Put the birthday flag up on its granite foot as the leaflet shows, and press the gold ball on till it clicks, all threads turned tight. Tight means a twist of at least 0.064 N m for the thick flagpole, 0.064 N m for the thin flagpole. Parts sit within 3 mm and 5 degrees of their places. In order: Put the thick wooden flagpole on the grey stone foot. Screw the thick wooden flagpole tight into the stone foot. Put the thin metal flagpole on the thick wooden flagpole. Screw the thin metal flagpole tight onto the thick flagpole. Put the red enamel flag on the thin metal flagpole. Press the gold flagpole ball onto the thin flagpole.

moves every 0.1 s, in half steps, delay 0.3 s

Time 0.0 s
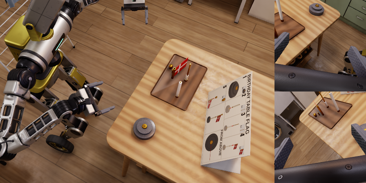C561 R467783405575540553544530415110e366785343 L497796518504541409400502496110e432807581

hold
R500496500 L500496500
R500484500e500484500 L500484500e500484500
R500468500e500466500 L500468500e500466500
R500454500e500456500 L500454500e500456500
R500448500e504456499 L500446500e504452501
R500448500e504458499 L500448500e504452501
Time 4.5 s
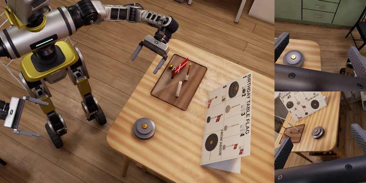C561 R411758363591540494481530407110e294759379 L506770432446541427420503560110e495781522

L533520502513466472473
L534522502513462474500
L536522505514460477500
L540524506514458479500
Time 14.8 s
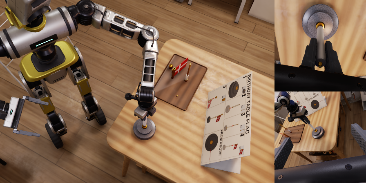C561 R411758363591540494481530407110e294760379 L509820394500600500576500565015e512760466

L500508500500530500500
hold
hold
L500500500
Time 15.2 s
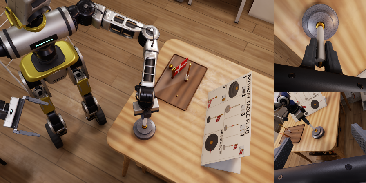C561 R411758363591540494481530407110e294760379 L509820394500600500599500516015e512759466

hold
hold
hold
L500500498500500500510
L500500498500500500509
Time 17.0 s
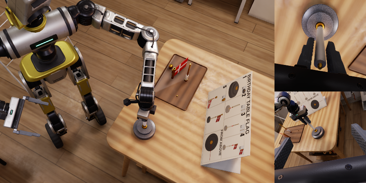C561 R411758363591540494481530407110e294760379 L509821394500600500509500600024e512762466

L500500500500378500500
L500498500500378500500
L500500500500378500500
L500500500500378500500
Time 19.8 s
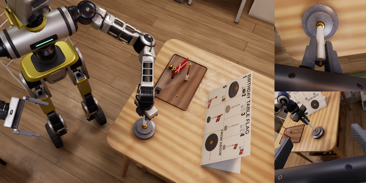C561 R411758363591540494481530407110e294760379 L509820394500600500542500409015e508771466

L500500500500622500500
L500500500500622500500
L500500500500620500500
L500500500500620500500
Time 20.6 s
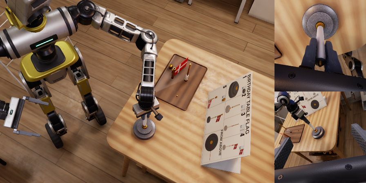C561 R411758363591540494481530407110e294760379 L509820394500600500403500477015e511766467

L502500500500622500500
L502500500500620500500
L502500500500620500500
L502500500500620500500
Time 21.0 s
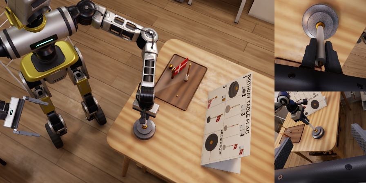C561 R411758363591540494481530407110e294760379 L509820394500600500421500561015e511764466

L502500500500620500500
L502500500500620500500
L502500500500622500500
L502500500500622500500
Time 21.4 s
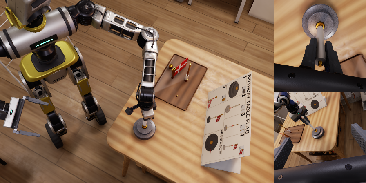C561 R411758363591540494481530407110e294760379 L509820394500600500497500600015e512762466

L502500500500620500500
L502500500500616500500
L502500500500580500500
L500500500500534500500
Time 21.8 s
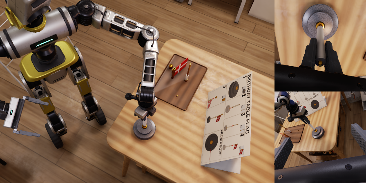C561 R411758363591540494481530407110e294760379 L509820394500600500576500565015e512760466

hold
hold
L500500500500500500510
L500500500500500500509
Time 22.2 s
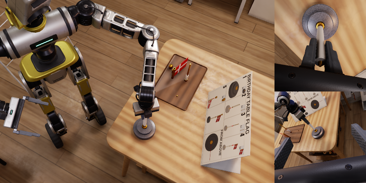C561 R411758363591540494481530407110e294760379 L509820394500600500597500524015e512759466

L500500500500498500500
L500500500500460500500
L500500500500414500500
L500502500500386500500
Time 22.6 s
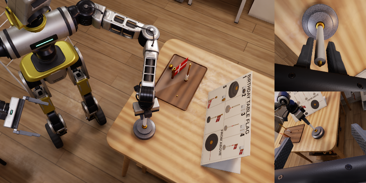C561 R411758363591540494481530407110e294760379 L509820394500600500597500524024e512759466

L500502500500380500500
L500500500500380500500
L500500500500380500500
L500500500500380500500
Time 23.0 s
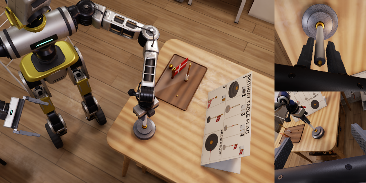C561 R411758363591540494481530407110e294760379 L509820395500600500564500577024e512761467

L500500500500380500500
L498500500500378500500
L498500500500378500500
L500500500500380500500
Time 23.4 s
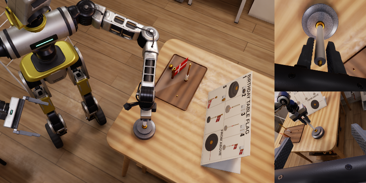C561 R411758363591540494481530407110e294760379 L509820395500600500482500598024e512763467

L502500500500380500500
L500500500500380500500
L500500500500380500500
L500500500500380498500
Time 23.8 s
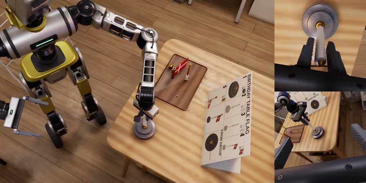C561 R411758363591540494481530407110e294760379 L509820395500600500412500548024e511765467

L500500500500380498500
L498500500500380500500
L500500500500378500500
L500500500500378500500
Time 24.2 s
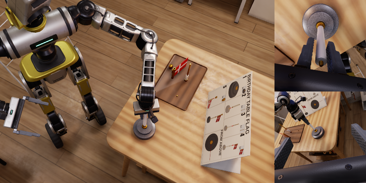C561 R411758363591540494481530407110e294760379 L509820395500600500407500463024e510767466

L500500500500380500500
L500500500500380500500
L500500500500380500500
L500500500500380500500
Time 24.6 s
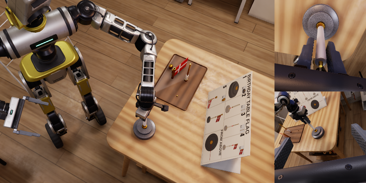C561 R411758363591540494481530407110e294760379 L509820394500600500471500404024e509770467

L500502500500380498500
L500500500500380500500
L500500500500382500486
L500500500500418500500
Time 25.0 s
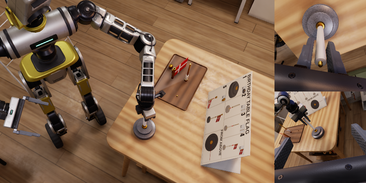C561 R411758363591540494481530407110e294760379 L509820395500600500555500417024e508773466

L500500500500466500500
hold
L500500500500504500495
L500500500500540500504
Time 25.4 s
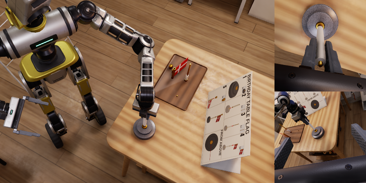C561 R411758363591540494481530407110e294760379 L509820395500600500596500471015e506775466

L500500500500586500500
L500500500500614500500
L500500500500620500500
L500500500500620500500
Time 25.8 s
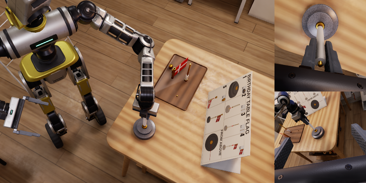C561 R411758363591540494481530407110e294760379 L509820395500600500588500453015e507774466

L500502500500620500500
L500502500500622500500
L500502500500622500500
L500502500500620500500
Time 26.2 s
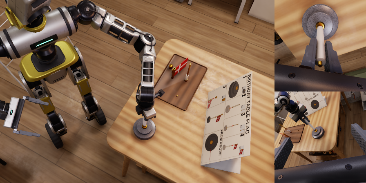C561 R411758363591540494481530407110e294760379 L509820394500600500521500402015e509770466

L500502502500620500500
L500502502500620500500
L500502502500622500500
L500502502500622500500
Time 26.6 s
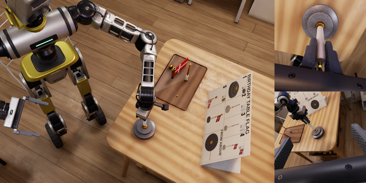C561 R411758363591540494481530407110e294760379 L509820394500600500437500422015e510767467

L501502502500620500500
L501502502500620500500
L501502502500620500500
L501502502500620500500
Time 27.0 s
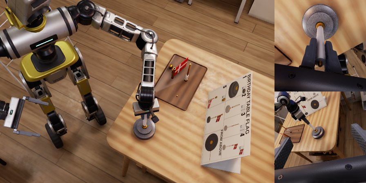C561 R411758363591540494481530407110e294760379 L509820394500600500400500500015e511765467

L502502500500620500500
L502502500500620500500
L502502500500620500500
L502502500500622500500
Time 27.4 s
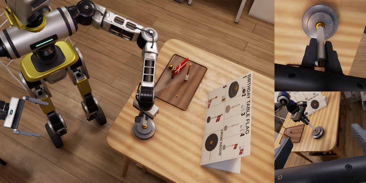C561 R411758363591540494481530407110e294760379 L509820394500600500436500577015e511763466

L502502500500622500500
L502502500500620500500
L502502500500620500500
L502502500500620500500
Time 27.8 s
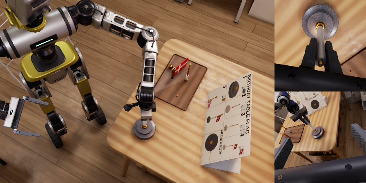C561 R411758363591540494481530407110e294760379 L509820394500600500520500598015e512761466

L502502500500618500500
L502502500500582500500
L502502500500534500500
hold
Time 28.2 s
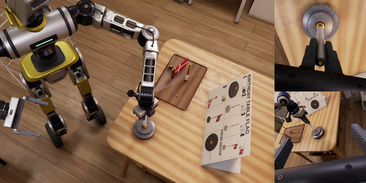C561 R411758363591540494481530407110e294760379 L509820395500600500588500547015e512760466

hold
L500502500500500500510
L500502500500500500509
hold
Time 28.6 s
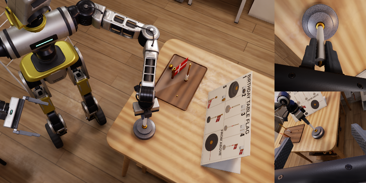C561 R411758363591540494481530407110e294760379 L509820395500600500597500523015e512759467

hold
L500498498500480500500
L500500498500436500500
L500500500500398500500
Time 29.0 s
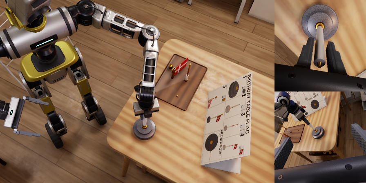C561 R411758363591540494481530407110e294760379 L509820395500600500597500523024e512759467

L500500500500382500500
L500500500500378500500
L500500500500378500500
L500500500500380500500
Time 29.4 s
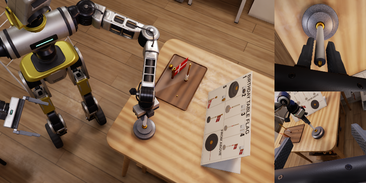C561 R411758363591540494481530407110e294760379 L509820395500600500573500568024e512761467

L500500500500380500500
L500500500500380500500
L500500500500380500500
L498500500500380500500
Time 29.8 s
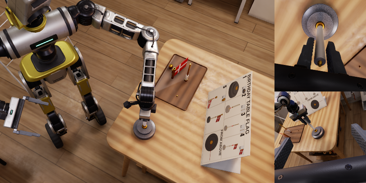C561 R411758363591540494481530407110e294760379 L509820394500600500493500600024e512762467

L500500500500378500500
L500500500500378500500
L500500500500380500500
L500500500500380500500
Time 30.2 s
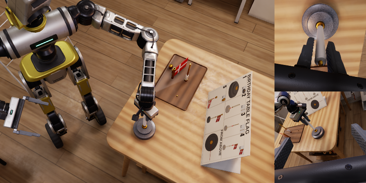C561 R411758363591540494481530407110e294760379 L509820394500600500418500558024e511764467

L500500500500380498500
L500502500500380498500
L500500500500378500500
L500500500500378500500
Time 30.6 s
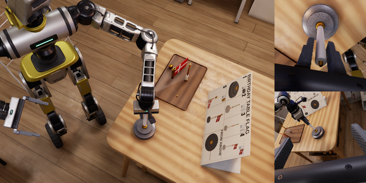C561 R411758363591540494481530407110e294760379 L509820395500600500404500473024e510767467

L500500500500380500500
L500500500500380500500
L500500500500380500500
L500500500500378500500
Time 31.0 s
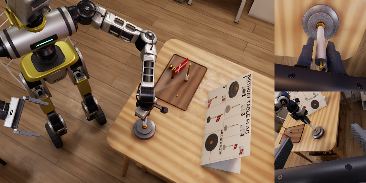C561 R411758363591540494481530407110e294760379 L509820395500600500460500408024e509769466

L500500500500378500500
L500500500500380500500
L500500500500380500500
L500500500500398500486
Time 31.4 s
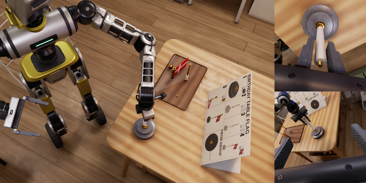C561 R411758363591540494481530407110e294760379 L509820395500600500546500411024e508772466

L500500500500442500500
hold
hold
L500500500500520500500
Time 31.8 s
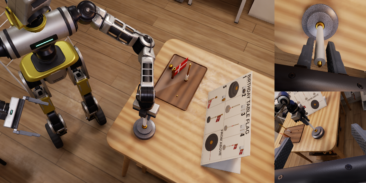C561 R411758363591540494481530407110e294760379 L509820395500600500595500469015e507775466

L500500500500564500495
L500500500500602500504
L500502500500618500500
L500502500500620500500
